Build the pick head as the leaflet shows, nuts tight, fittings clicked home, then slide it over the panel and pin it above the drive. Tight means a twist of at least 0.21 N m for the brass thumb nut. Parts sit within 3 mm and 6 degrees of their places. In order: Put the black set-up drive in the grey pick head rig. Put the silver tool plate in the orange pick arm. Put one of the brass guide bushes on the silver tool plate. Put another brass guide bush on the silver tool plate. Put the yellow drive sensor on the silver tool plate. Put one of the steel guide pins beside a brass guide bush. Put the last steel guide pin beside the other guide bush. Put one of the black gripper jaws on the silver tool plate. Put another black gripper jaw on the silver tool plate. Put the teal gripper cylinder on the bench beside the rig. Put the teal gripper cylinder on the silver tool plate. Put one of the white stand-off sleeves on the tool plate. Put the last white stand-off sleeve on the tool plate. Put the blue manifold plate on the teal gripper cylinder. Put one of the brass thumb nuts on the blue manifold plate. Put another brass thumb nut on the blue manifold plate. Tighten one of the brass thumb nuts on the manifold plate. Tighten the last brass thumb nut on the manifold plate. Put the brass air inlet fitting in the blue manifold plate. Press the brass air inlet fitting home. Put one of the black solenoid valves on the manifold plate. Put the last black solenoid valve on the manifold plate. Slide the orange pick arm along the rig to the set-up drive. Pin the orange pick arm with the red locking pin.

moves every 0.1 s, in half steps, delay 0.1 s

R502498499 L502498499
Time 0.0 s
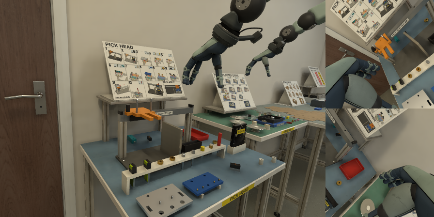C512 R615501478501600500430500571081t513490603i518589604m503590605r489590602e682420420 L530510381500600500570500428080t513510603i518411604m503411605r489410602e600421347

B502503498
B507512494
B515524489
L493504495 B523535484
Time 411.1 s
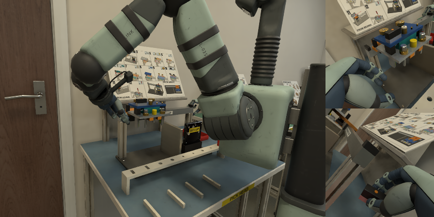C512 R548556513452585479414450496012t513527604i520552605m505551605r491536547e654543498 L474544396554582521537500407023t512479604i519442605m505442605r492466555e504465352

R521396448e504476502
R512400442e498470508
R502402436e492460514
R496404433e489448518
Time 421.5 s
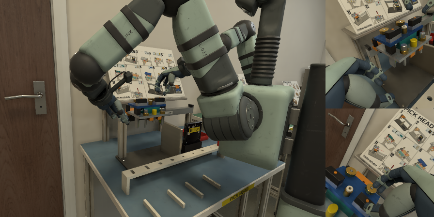C512 R500523435465594494432479570029t513519604i520560605m506560605r491534555e582460458 L473544396554582521537500407023t512479604i519442605m505442605r492466555e504465352

R451496508505446488500
R450496506506446487500
R448498507507444489500
R448500507508444490500
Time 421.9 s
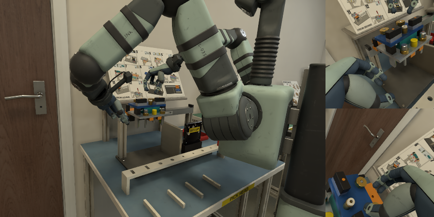C512 R489523436479597486408485538029t513519604i520560605m506560605r491534555e579465470 L473544396554582521537500407023t512479604i519442605m505442605r492466555e504465352

R451500508509446492500
R452502505513446495500
R454506501514444496500
R455512498514444496500
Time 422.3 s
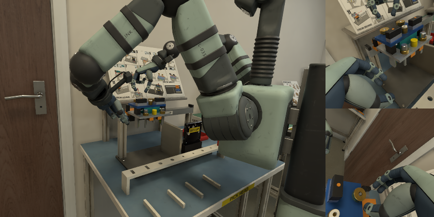C512 R477523437492599488401491493029t513519604i520560605m506560605r491534555e570472474 L473544396554582521537500407023t512479604i519442605m505442605r492466555e504465352

R459518496513446495500
R463524496513450495500
R474530495512456497500
R483534494511464498500
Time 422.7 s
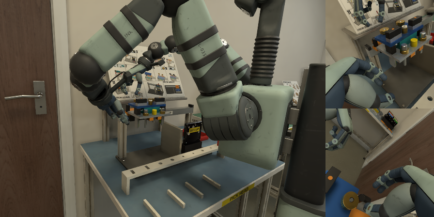C512 R469528437499600496410498456029t513519604i520560605m506560605r491534555e559478469 L473544396554582521537500407023t512479604i519442605m505442605r492466555e504465352

R494530497506474499500
R499524498503484498500
hold
hold
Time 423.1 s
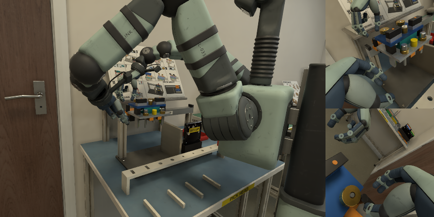C512 R467534436501600500419501441029t513519604i520560605m506560605r491534555e556481468 L473544396554582521537500407023t512479604i519442605m505442605r492466555e505464352

R504498500
hold
R504502500
R504516500
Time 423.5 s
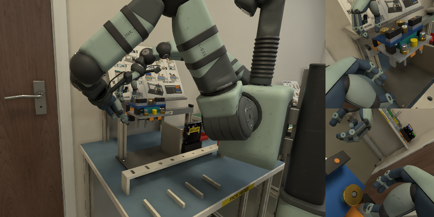C512 R467534436501600500419501441029t513519604i520560605m506560605r491534555e556481468 L473544396554582521537500407023t512479604i519442605m505442605r492466555e505464352

R509528499
R509530499500498500500
R507522500e494514510
R506512499e494510506
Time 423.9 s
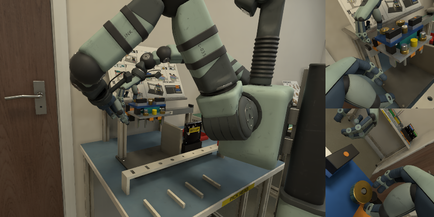C512 R468539436501600500420501441029t513519604i520560605m506560605r491534555e555483470 L473544396554582521537500407023t512479604i519442605m505442605r492466555e504465352

Re497506502
hold
hold
Rt500501500i500498500m500498500
Rt500504500i500495500m500495500
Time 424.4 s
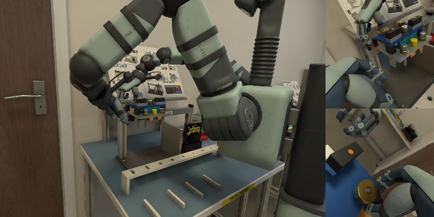C512 R468540435501600500420501441029t513519604i520560605m506560605r491534555e555483471 L473544396554582521537500407023t512479604i519442605m505442605r492466555e505465352

R503498501
Rt500504500i500495500m500495500
Rt500503500i500495500m500495500
Rt500503500i500495500m500495500
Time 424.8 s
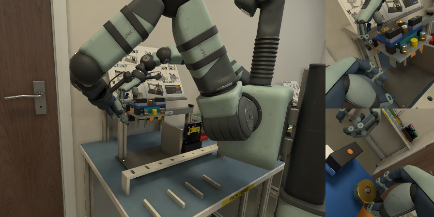C512 R468540436501600500420501441020t513522604i520555605m506555605r491534555e555483471 L473544396554582521537500407023t512479604i519442605m505442605r492466555e505465352

Rt500503500i500495500m500495500
Rt500503500i500496500m500496500
Rt500503501m499500500
Rt500504501i500499500m500501500
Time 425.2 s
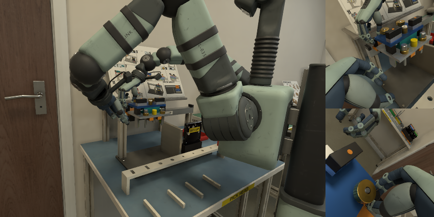C512 R468540435501600500420501441012t513526604i520549606m506550606r491534555e555483471 L473544396554582521537500407023t512479604i519442605m505442605r492466555e505465352

Rt500502499i499498499m500497499
Rt500506498i499496499m500494498r500500498
Rt500506497i499495498
Rt500507498i499494498m500493498r500500497
R506498503
R516498512r500500498
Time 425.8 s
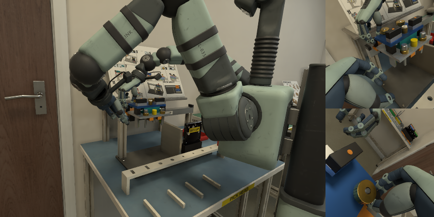C512 R468540435501600500420501441009t513527604i520548605m505549605r491534553e555483471 L473544396554582521537500407023t512479604i519442605m505442605r492466555e505465352

R530498520t500508498r500500498
R545498529t500508498i499494499m499493497r500500498
R554500538t500509497i499493498m499492496r500500498
R561500541t500509497r500500498
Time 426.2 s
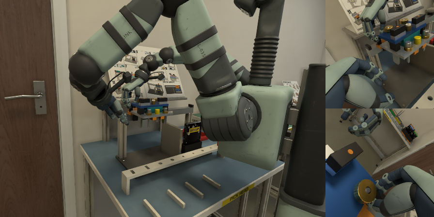C512 R472540438501600500420501441009t513528604i520549606m506550606r491534551e559482475 L473544396554582521537500407023t512479604i519442605m505442605r492466555e505465352

R564500542i498492497r500501498
R563500540r500501498
R563500540e549496541
R563500540e551498540
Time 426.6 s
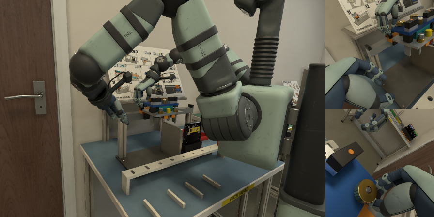C512 R484540448501600500419500441008t513528604i521548606m505550606r491535548e573479485 L473544396554582521537500407023t512479604i519442605m505442605r492466555e505465352

R565500541m500492497r500501499e553498536
R565500541e553500532
R564500539
R564500539
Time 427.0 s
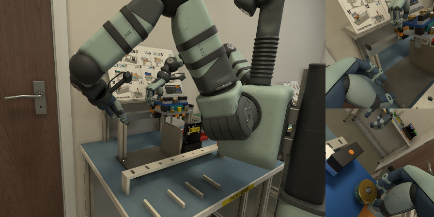C512 R495540455500600500419500441008t513528604i520548606m505550606r491536547e581478491 L473544396554582521537500407023t512479604i519442605m505442605r492466555e504465352

R564500539
R564500539
R564500539
R560502535
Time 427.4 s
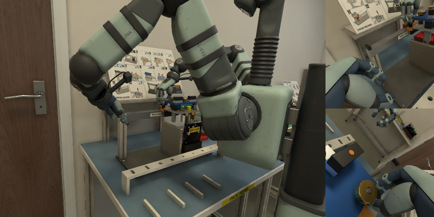C512 R506540463500600500419500441008t513528604i520547606m505551606r491536547e594479496 L473544396554582521537500407023t512479604i519442605m505442605r492466555e504465352

R552502530i499495498
R542500524
R534500519i499498500
R527500514
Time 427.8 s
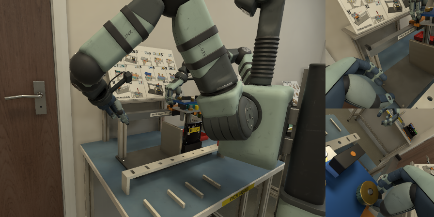C512 R516540470500600500419501441006t513529604i520544604m506551607r491536547e604480499 L473544396554582521537500407023t512479604i519442605m505442605r492466555e504465352

R519500510
R512502505
hold
hold
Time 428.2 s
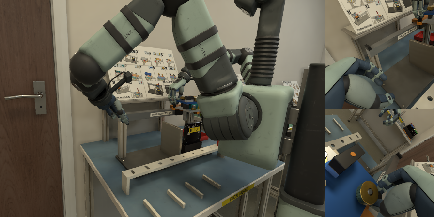C512 R519540472501600500419501441006t513529604i519545605m506552607r491536547e607481499 L473544396554582521537500407023t512479604i519442605m505442605r492466555e504465352

hold
R507500500
Ri500498499m499490495
R508502502
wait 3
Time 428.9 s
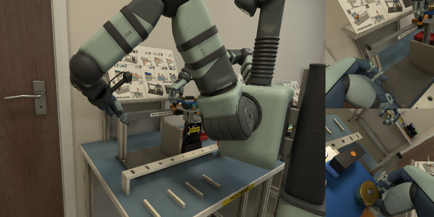C512 R519540472501600500419501441006t513529604i520544605m505551606r491536547e607481500 L473544396554582521537500407023t512479604i519442605m505442605r492466555e504465352

R503498501500500500500
hold
Ri499499499m500488494
hold
Rt500507498m500489495
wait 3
Ri500499500
Rt500503499m499495498
Rt500499500i500500499m500500501
Ri500501500m500501500
Rt500499500
Rt500499500i500501500m500500499
Rt500498500i500502500m500501499
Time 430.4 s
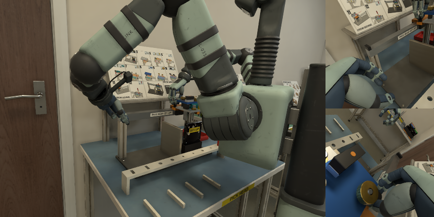C512 R519540472501600500419501441010t513527604i520546605m506554607r491536547e607481499 L473544396554582521537500407023t512479604i519442605m505442605r492466555e504465352

Rt500495500i500507500m500505499r500500501
Rt500493500i500513500m500507498r500499504
Ri500513500m500505499r500498505
Rt500497501i500507501m500501500r500498506
Ri500501501
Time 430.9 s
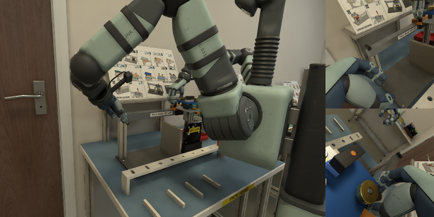C512 R519540472501600500419501441026t513521604i520559605m506560605r491534551e607481499 L473544396554582521537500407023t512479604i519442605m505442605r492466555e504465352

Rr500500503
R503488498
R503468498
R503442498
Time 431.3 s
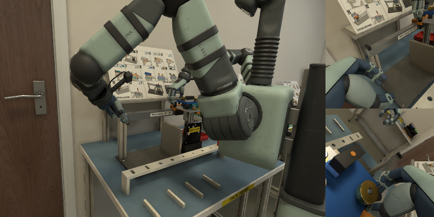C512 R519539472501600500419501441026t512520605i520559606m506559605r491534555e607481499 L473544396554582521537500407023t512479604i519442605m505442605r492466555e504465352

R502418499
R502412499
R502418499
R503438501
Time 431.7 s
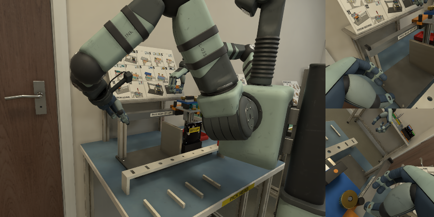C512 R519522472501600500419501441026t512520605i520559606m506559605r491534555e609475494 L473544396554582521537500407023t512479604i519442605m505442605r492466555e504465352

R503458501
R502476499
R502490499
hold
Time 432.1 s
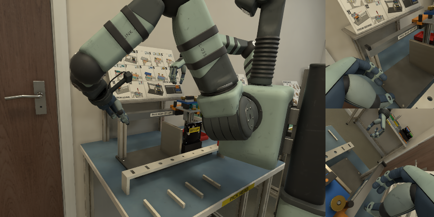C512 R519514472501600500419501441026t512520605i520559606m506559605r491534555e609473492 L473544396554582521537500407023t512479604i519442605m505442605r492466555e504465352

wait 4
R502500499
hold
hold
hold
B496502495
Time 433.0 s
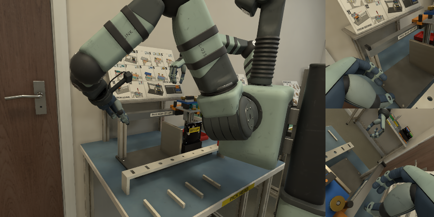C512 R519514472501600500419501441026t512520605i520559606m506559605r491534555e609473492 L473544396554582521537500407023t512479604i519442605m505442605r492466555e504465352

B485507482
B470514465
B458520450
B450524441
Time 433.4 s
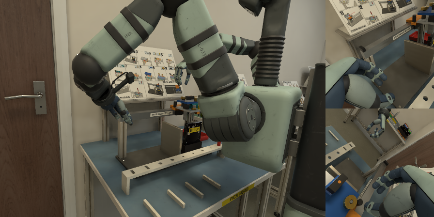C512 R528515470501600500415501447026t512520605i520559606m506559605r491534555e617473485 L477544397555582517531499405023t512479604i519442605m505442605r492466555e506464350

B448525438
R496502500 B451523442
B459519451
B471514465
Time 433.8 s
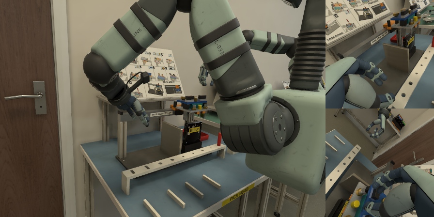C512 R555514454501600500407501463026t512520605i520559606m506559605r491534555e647473451 L492543392557582507512500401023t512479604i519442605m505442605r492466555e510465343

B486507483
hold
hold
hold
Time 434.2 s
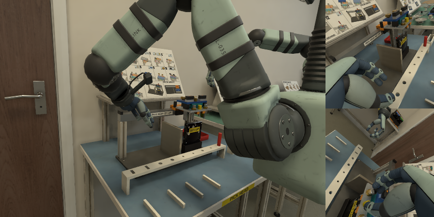C512 R558515453501600500406501466026t512520605i520559606m506559605r491534555e650473446 L493544393557582505510500400023t512479604i519442605m505442605r492466555e510465341

hold
hold
hold
hold
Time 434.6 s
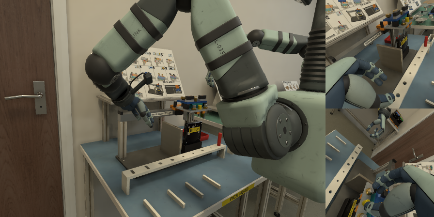C512 R559514452501600500406501466026t512520605i520559606m506559605r491534555e650473446 L493544392557582505510500400023t512479604i519442605m505442605r492466555e511465341

hold
R506512503500494500500
R514528504500488500500
R522554506500484500500
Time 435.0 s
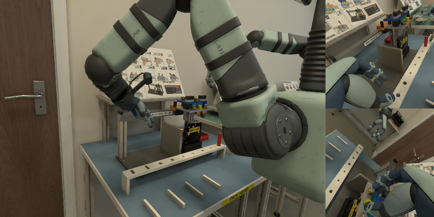C512 R559516453501600500407501463026t512520605i520559606m506559605r491534555e650473446 L493544393557582505510500400023t512479604i519442605m505442605r492466555e510465341

R526574508501484502500
R527588507500482500500
R527594503500480500500
R526596501500480500500
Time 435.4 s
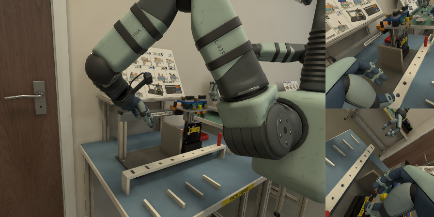C512 R565535455501600500413501450026t512520605i520559606m506559605r491534555e654480452 L493544393557582505510500400023t512479604i519442605m505442605r492466555e510465341

R525594499500482500500
R525592499500486500500
R523588500500490500500e502536527
R517576502
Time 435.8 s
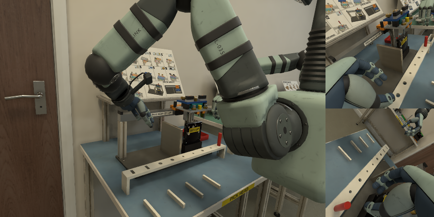C512 R569554455501600500419501441026t512520605i520559606m506559605r491534555e655486457 L493544392557582505510500400023t512479604i519442605m505442605r492466555e511465341

R512562500
R507542500
R503526498
R503512498
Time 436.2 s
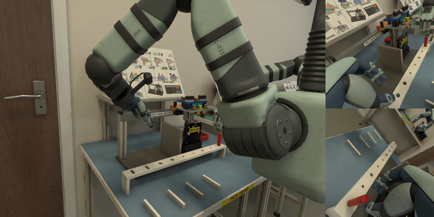C512 R571564456501600500419501441026t512520605i520559606m506559605r491534555e654490460 L493544393557582505510500400023t512479604i519442605m505442605r492466555e511465341

hold
hold
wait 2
R500498500
hold
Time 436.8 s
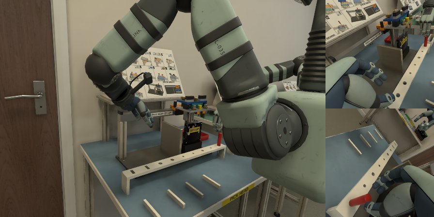C512 R571565456501600500419501441026t512520605i520559606m506559605r491534555e654490460 L493544393557582505510500400023t512479604i519442605m505442605r492466555e511465341

R499498498
hold
hold
hold
R502512499501504502500
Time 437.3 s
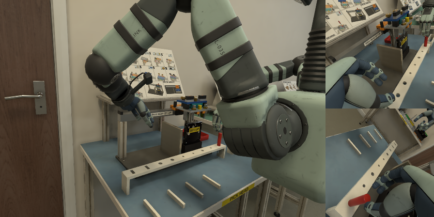C512 R571565456501600500419501441026t512520605i520559606m506559605r491534555e654490460 L493544393557582505510500400023t512479604i519442605m505442605r492466555e511465341

R503526501500506500500
R504536500500508500500
R503538501502508499500
R503532501502508499500
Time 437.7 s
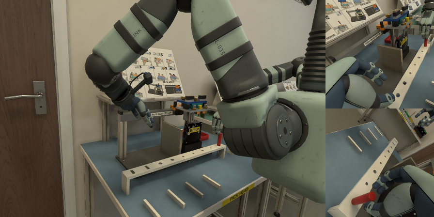C512 R571570456501600500417501444026t512520605i520559606m506559605r491534555e653493462 L493544393557582505510500400023t512479604i519442605m505442605r492466555e511465341

R502522499500506500500
R503510498
hold
hold
